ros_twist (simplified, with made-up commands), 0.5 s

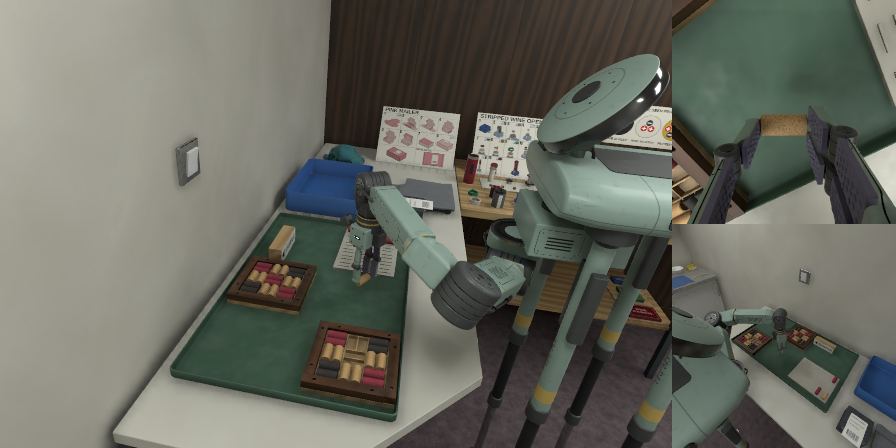R 582 16 97, 0 -1 -100, -53 -85 0, 43. Base. Camera 515 989 741, 13 -88 -46, -98 -18 6

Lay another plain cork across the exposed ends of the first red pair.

twist: {linear: {x: -0.006, y: 0.256, z: -0.002}, angular: {x: 0.01, y: 0.00, z: 0.67}}
gripper: {position: 0.039}
cmd_vel: {linear: {x: 0.000, y: 0.000}, angular: {z: 0.000}}
